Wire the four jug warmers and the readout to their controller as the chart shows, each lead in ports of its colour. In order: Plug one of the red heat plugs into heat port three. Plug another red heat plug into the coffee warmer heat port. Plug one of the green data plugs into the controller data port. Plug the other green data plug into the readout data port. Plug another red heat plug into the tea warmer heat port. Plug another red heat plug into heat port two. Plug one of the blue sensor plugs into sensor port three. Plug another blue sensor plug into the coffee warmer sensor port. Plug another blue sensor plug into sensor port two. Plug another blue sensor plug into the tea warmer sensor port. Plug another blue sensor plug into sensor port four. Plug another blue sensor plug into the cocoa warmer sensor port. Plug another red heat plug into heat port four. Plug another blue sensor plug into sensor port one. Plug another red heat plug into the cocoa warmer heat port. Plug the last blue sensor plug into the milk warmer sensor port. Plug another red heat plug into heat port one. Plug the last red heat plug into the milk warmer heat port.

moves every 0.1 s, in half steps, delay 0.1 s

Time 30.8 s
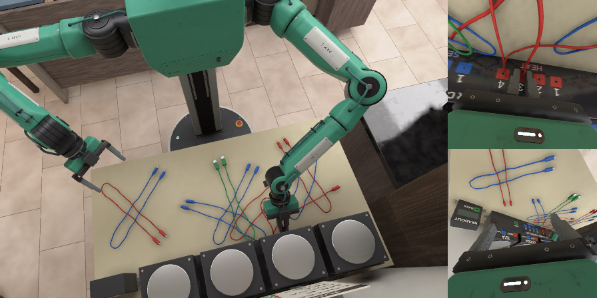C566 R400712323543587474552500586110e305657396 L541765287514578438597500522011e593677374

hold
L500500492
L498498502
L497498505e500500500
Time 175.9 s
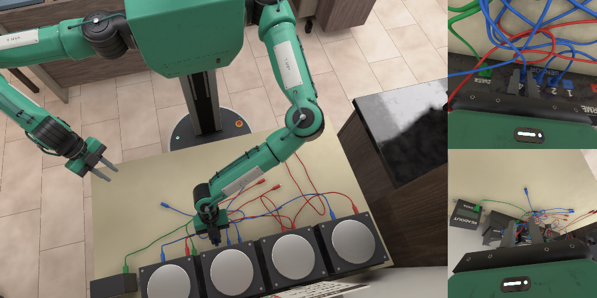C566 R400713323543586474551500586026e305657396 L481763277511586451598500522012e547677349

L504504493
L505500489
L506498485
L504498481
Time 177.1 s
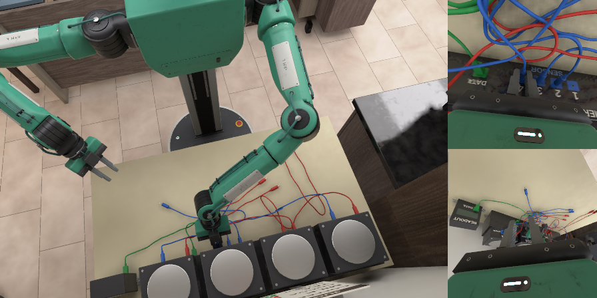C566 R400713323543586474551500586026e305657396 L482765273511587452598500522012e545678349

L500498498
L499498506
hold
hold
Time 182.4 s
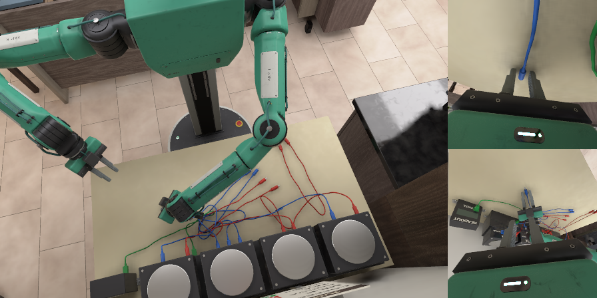C566 R400713323543586474551500586026e305657396 L430774312455586522456500410016e525694352

hold
hold
hold
L508480502498498500500
L515454499498492500500
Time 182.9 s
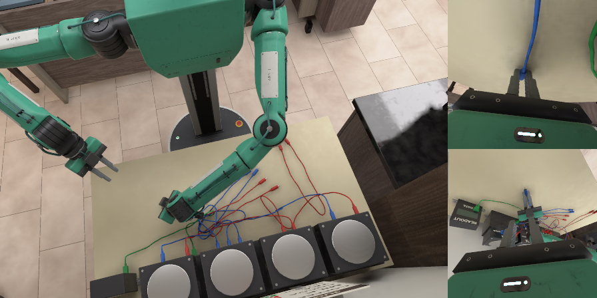C566 R400713323543586474551500586026e305657396 L430774312455586522456500410011e526694352

L517432496500474500500e548452486
L519430498502454500500e558442487
L521432497500444502500e560438489
L525440498500442502500e551436491
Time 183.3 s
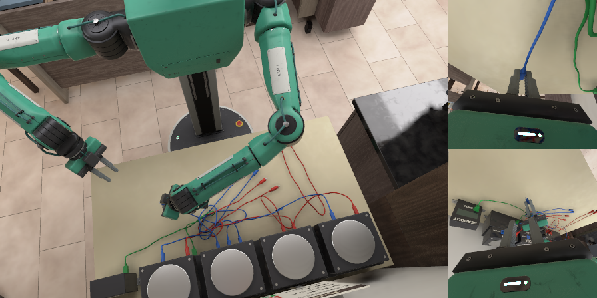C566 R400713323543586474551500586026e305657396 L434761311451587510480500402011e536685349

L532446495502442500500e545430494
L539454490502442500500
L547458490502442500500
L554462490500442500500
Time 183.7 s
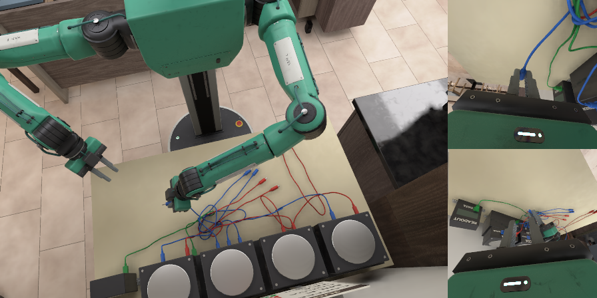C566 R400713323543586474551500586026e305657396 L441750308451586488523500403011e547669348

L556462488500442500500
L554464490502442500500
L556470488502442500500
L558474487500440500500
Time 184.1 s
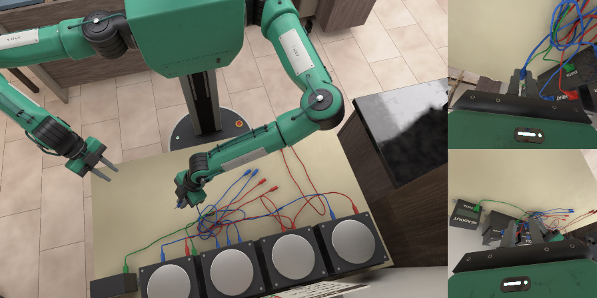C566 R400713323543586474551500586026e305657396 L453742306460587469561500421011e555658349

L558476487500440500500e519494506
L560480487500442500500e515494506
L562486488500442500500e515498506
L563492486500442500500e513506505
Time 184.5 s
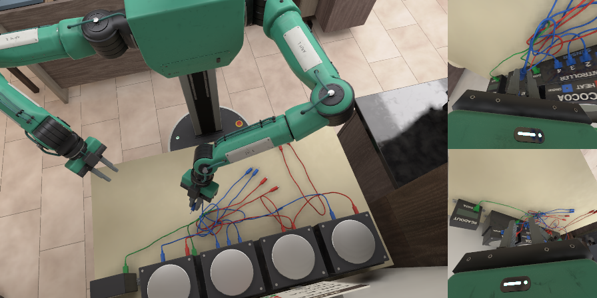C566 R400713323543586474551500586026e305656396 L465738302477586455589500455011e560656351

L560496481500442500500e504510501
L556502472500444500500e497510497
L547510457500448500500e485514494
L538518449500452500500e472520489
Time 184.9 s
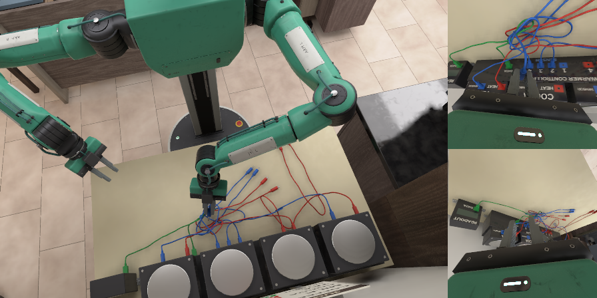C566 R400713323543586474551500586026e305657396 L478738297497587450600501496011e562657352

L526520449500462500500
L519518455500472500500
L510508474500484500500
hold
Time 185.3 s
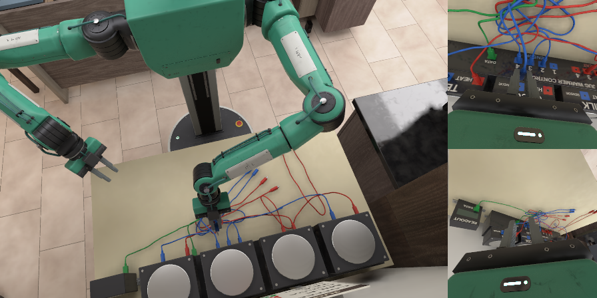C566 R400713323543586474551500586026e305657396 L483742286510587452598500522011e557662350

hold
hold
hold
hold
hold
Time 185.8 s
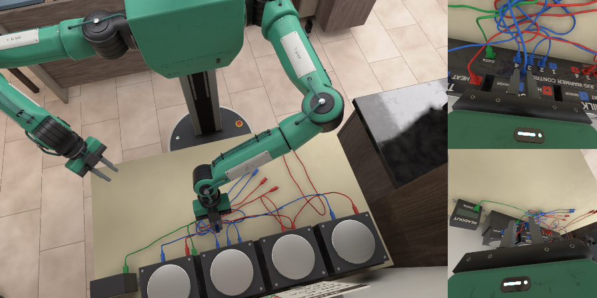C566 R400713323543586474551500586026e305657396 L483742286511587451597500522011e556662350

hold
hold
hold
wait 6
L506498483498500500500
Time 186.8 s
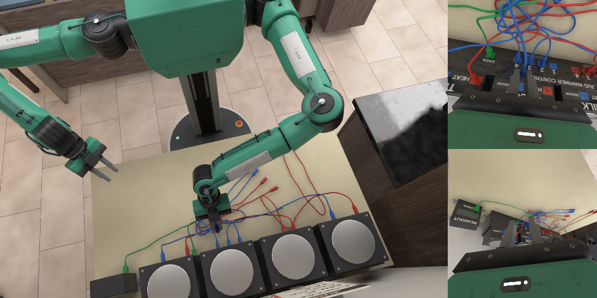C566 R400713323543586474551500586026e305657396 L483742286511587451597500522011e556662350

L508496463496502499500
L509496461496502499500
L509498469
L507498479
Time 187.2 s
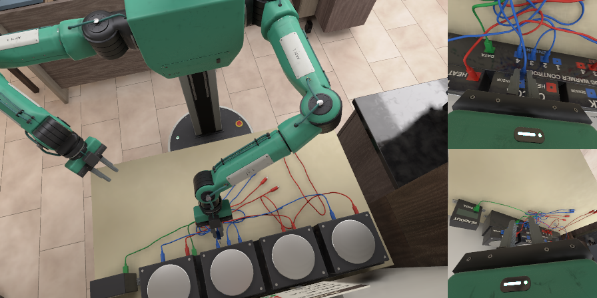C566 R400713323543586474551500586026e305657396 L484742279511586450598500522011e555663349

L506496485e490498498
L506496485e490494498
L507496479e492498498
L505498479
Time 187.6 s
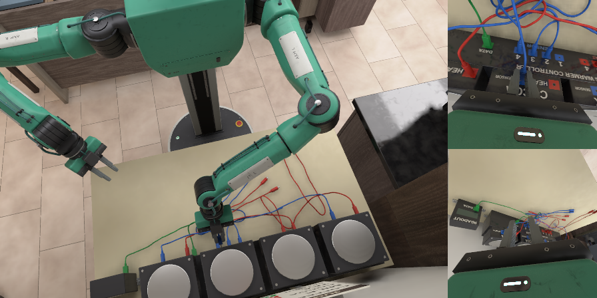C566 R400712323543586474551501586026e305656396 L485742276511586451598500522011e553663349

L504498481
L504498482
hold
hold
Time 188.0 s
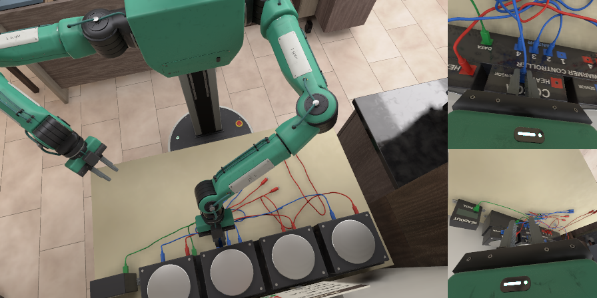C566 R400713323543586474551500586026e305656396 L486742273511586451598500522011e552663349

hold
L502498490
hold
hold
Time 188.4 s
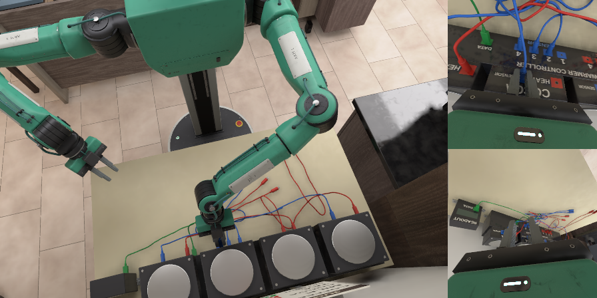C566 R400713323543586474551501586026e305656396 L486742273511586451598500522011e552663349

L500498498
L499498506
hold
hold
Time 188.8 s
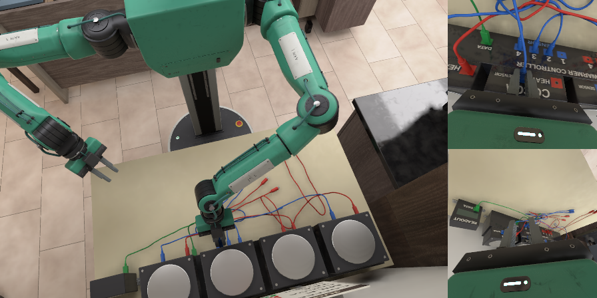C566 R400713323543586474551500586026e305656396 L486742273512586450598500522011e553663349

L499498506
hold
L499498506500500500511
hold
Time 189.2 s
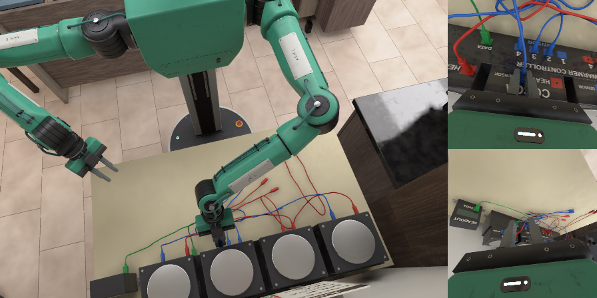C566 R400713323543586474551500586026e305656396 L486742273511586449598500522011e553663349

hold
hold
R508498502 L503494505
R530504503500494500500 L498476516
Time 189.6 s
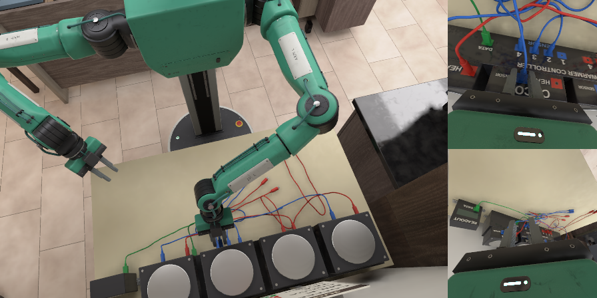C566 R400713323543586474551500586026e305656396 L485742274511586450598500522022e553663349

R556512505500488500500 L494458534500502500504
R581518504500484500500 L490454559500508500500e525464506
R598520504500480502500 L494460581500514500500e535468510
R603522505500478502500 L515466588500518500500e555470521
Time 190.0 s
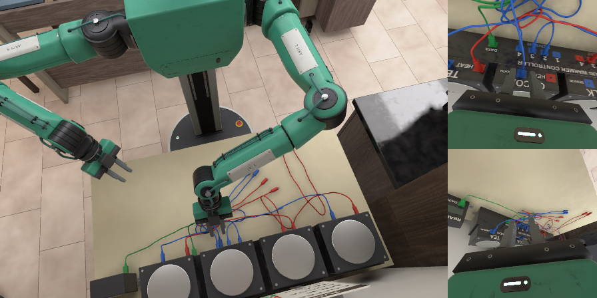C566 R414716323545586478543500590026e308659385 L483735283509585449598500518026e557658350

R606522504500478500500 L540472585500518500500e575474532
R605522506500480500500 L564480578502518500500e589480543
R605518506500480500500 L577480569502518500500e595476552
R603522505500478500500 L581484566502518500500e595478561
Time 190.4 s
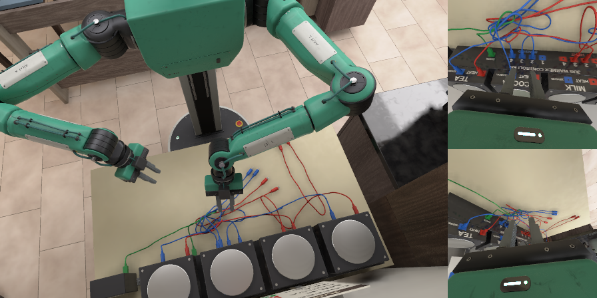C566 R436721324548587486528500596026e320666362 L493729300502586448600500504026e572652357

R604522503500478500500e582526410 L581482566500518498500e592480566
R604522503500480500500e587522417 L583482566500518498500e589482576
R603522505500480500500 L583482566502520500500e591484587
R601522507500478500500 L583484566502518500500e587488594
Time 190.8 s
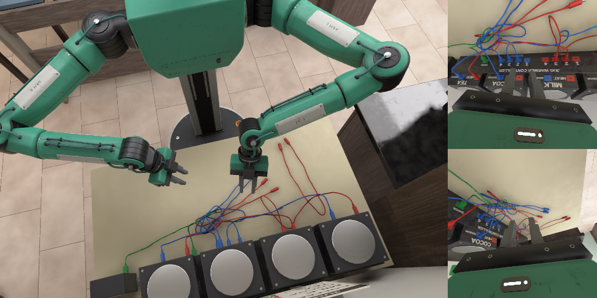C566 R459727324549587494512500599026e338671342 L510725314495586449600500490026e592647371

R601520505498478498500 L581482566500518500500e582488601
R602522503498480498500 L581484566500518498500e576490608
R601524505500480500500 L579482565502518498500e566494614
R601522505500480500500 L579482565502518498500e559498620
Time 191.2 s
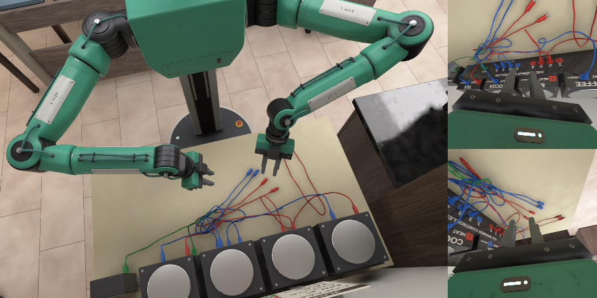C566 R481732324550587502496500600026e358677329 L528722328488586450597500477026e610645393

R600520504500478500500 L579482565500518500500e552502631
R600522504498478500500 L579482565500518500500
R600522504498480500500 L577482565500518500500
R600520502500480498500 L577482565500518498500
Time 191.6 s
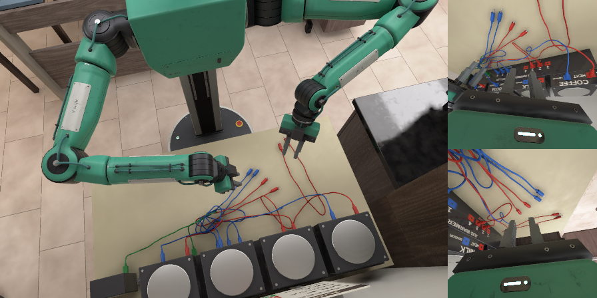C566 R503737325548587510480500598026e381681322 L545718342482586452593500464026e622646423

R598522502500480498500 L577482565502518498500
R596526503498480500500e607516500 L578482563502518498500
R592530503498480500500e605516506 L574482560500518498500
R578546501500480498500e591528515 L560486551500514500500
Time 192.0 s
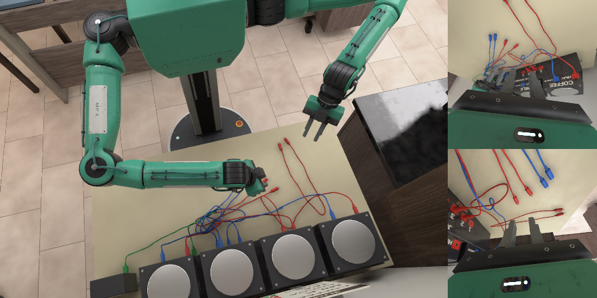C566 R525743326546587518465499594026e404686320 L562714356475586456587500451026e625655455

R555562500500484498500 L543488537500510500500
R529562500498488500500 L520492519500506498500
R508552500498492500500
R498530500 L498498502
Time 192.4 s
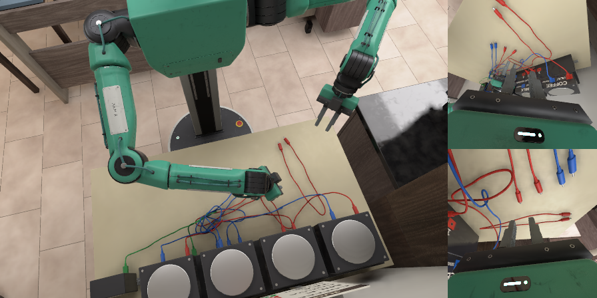C566 R536755326543587523454499589026e420692324 L570713362472586457584500446026e621663471

hold
hold
hold
hold
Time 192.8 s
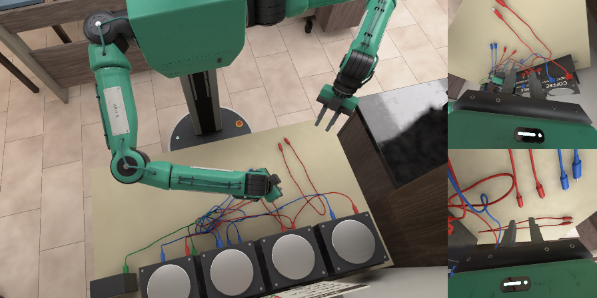C566 R536758326544587523453500588026e421695325 L570713362473586457584500446026e621663471

hold
R494498499 L494498499
hold
R494498501
hold
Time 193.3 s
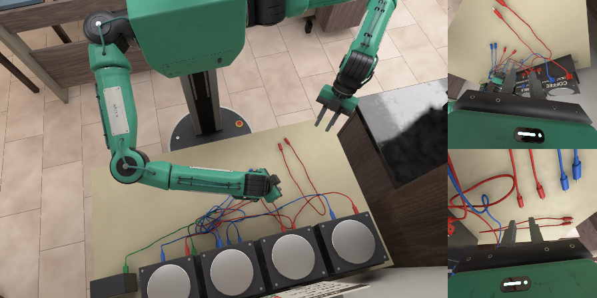C566 R536758325544587523454500589026e420695325 L570713362473586457584500446026e622662471

R498498502
L496498501
R500510502
R500534502500500498500
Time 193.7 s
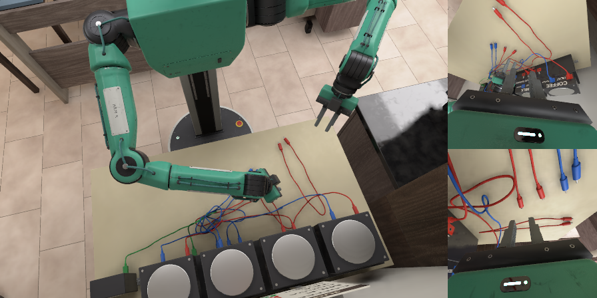C566 R536758325544587523454500589026e420695325 L570713362473586457584500446026e622662471

R499556504
R500562502e512530517
R500552502e513522513
R498536502
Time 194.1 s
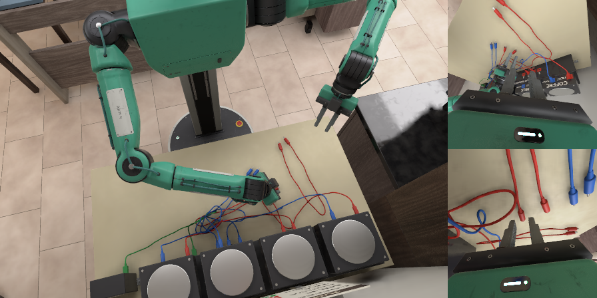C566 R536770325544587524453499588026e422700328 L570713362473586457584500446026e622662471

R498520502
hold
hold
R498504502
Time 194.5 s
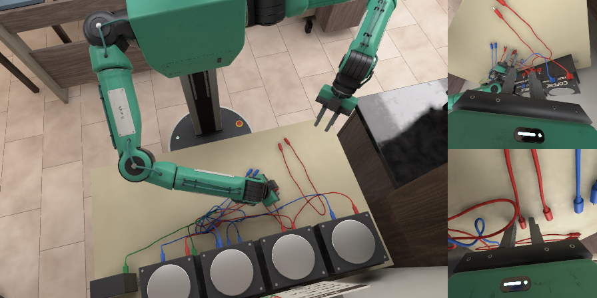C566 R536773326545586523453500589026e423703329 L570713362473586457584499446026e622662471

hold
R498504502500500500475
hold
hold
hold
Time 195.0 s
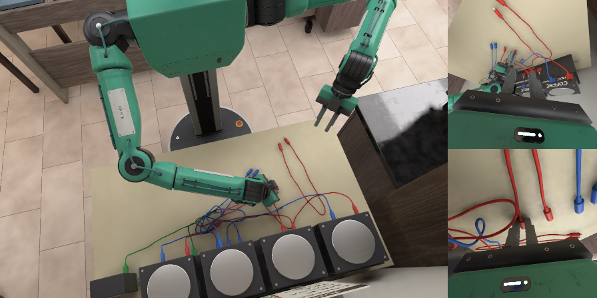C566 R536773325545586523453500589012e423703329 L570713362473586457584500446026e622662470

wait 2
R492482500500502500500
R486458497500508500500
R487444493500524500500
R490446491500540500500
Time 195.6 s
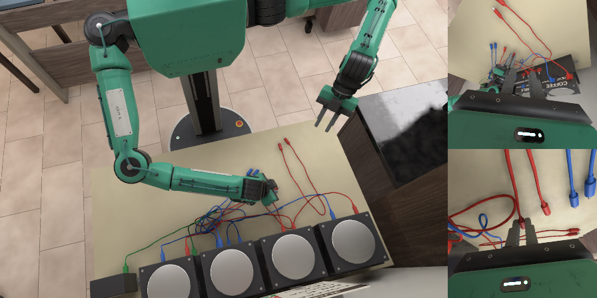C566 R535768324546586521458500591012e420701327 L570713362473586457584500446026e622662471

R494452492500550500500
R494456490500552500500e485470486
R493462486500554500500
R492468482500554500500
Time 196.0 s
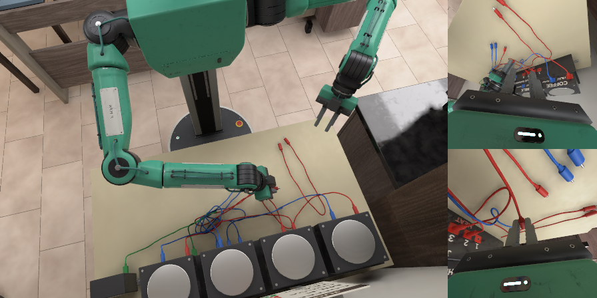C566 R533758322550586503494500600012e415695324 L570713362473586457584500446026e622662471

R490474479502554500500
R487476475500554500500
R484482470500552500500
R483488465500552500500
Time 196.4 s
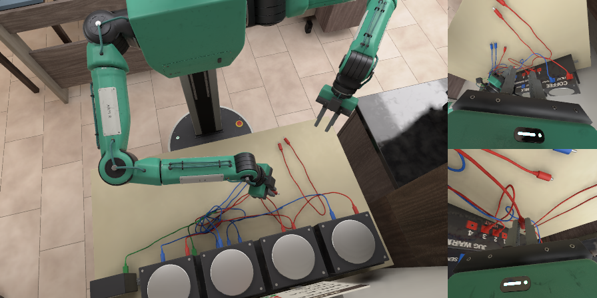C566 R531753317547586483533500594012e413693323 L570713362473586457584500446026e622662471

R484492463500554500500e512504503
R484492463500554500500
R484494461500552500500
R487498460500552500500
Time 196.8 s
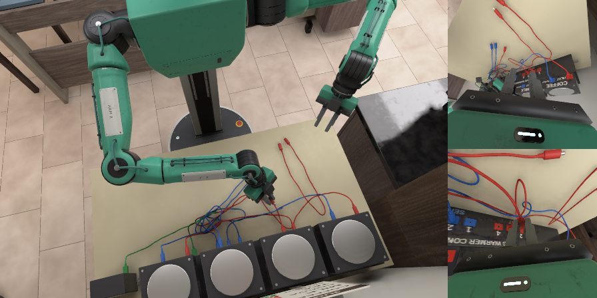C566 R528751309538587467567499574012e415695324 L570713362473586457584500446026e622662471

R492504455500550500500
R496508454500546502500
R501514453500544502500
R502518453498542500500e548504513
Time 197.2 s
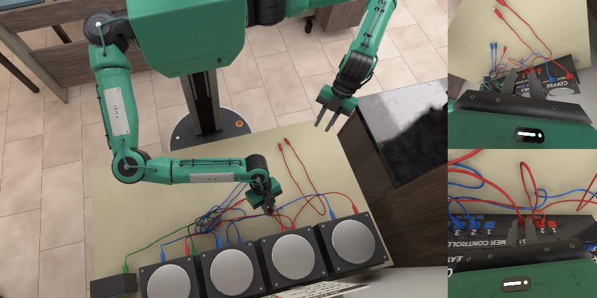C566 R527753298523587456589500545012e421697326 L570713362473586457584500446026e622662471

R504518458498536500500
R504512466500526500500
R502506482500514500500
R499500496
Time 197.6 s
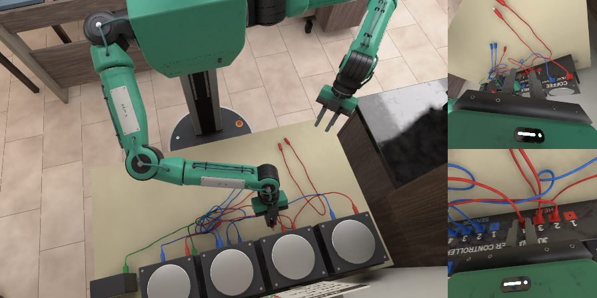C566 R529757290511587452597500523012e430698329 L570713362473586457584500446026e622662471

hold
hold
hold
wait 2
R500496502
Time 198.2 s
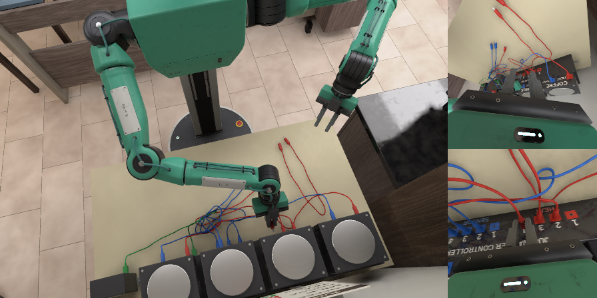C566 R529757290511587451597500522012e431699329 L570713362473586457584500446026e622662471

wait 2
R498498502
hold
R499504494498502500500
R500512482
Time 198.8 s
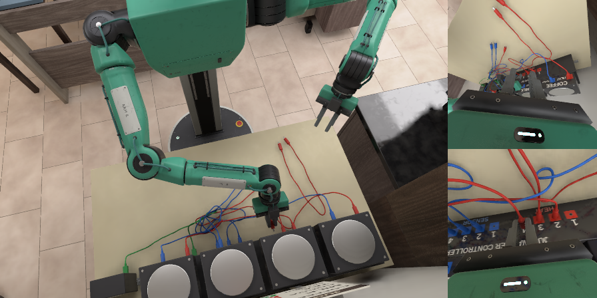C566 R529757290511587451597500523012e431698329 L570713362473586457584500446026e622662471

R501522480496500499500
R500530490498500498500
R498528498
R498516498
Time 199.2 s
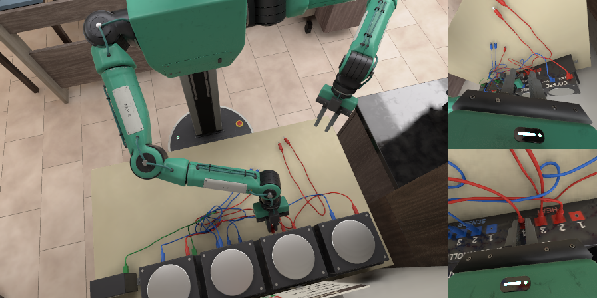C566 R529762286511586450598500522012e433700331 L570713362473586457584500446026e622662471

R500504492
R501500488
R502498484
R503498480
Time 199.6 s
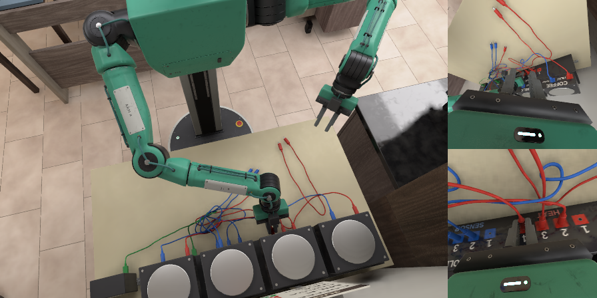C566 R530764285511586450598500522012e434701332 L570713362473586457584499446026e622662471

R503500480498500500500
hold
hold
hold
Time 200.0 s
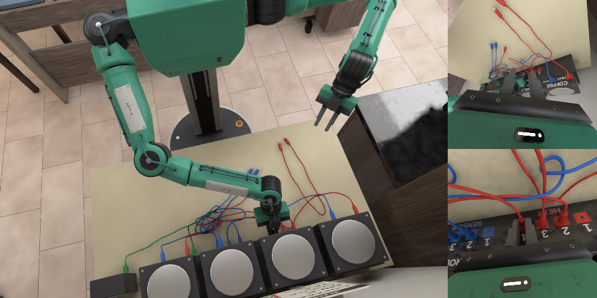C566 R530764283511586451598500521012e435701332 L570713362473586457584499446026e622662470

R497498497
R495498505
hold
hold
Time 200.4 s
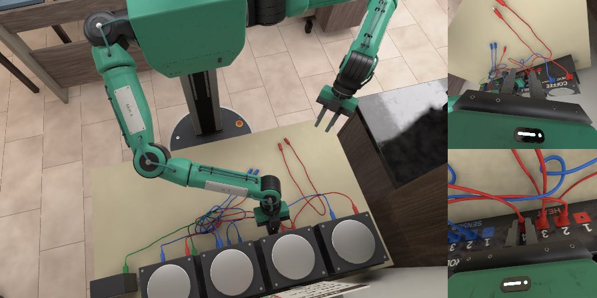C566 R530764283511586450598500522012e434701332 L570713362473586457584500446026e622662470

hold
hold
R497498505500500500510
hold
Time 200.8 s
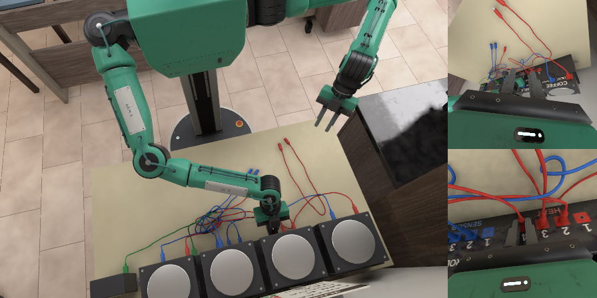C566 R530764283512586450598500522012e434701332 L570713362473586457584500446026e622662471

hold
hold
R497494503e505492497
R495476513
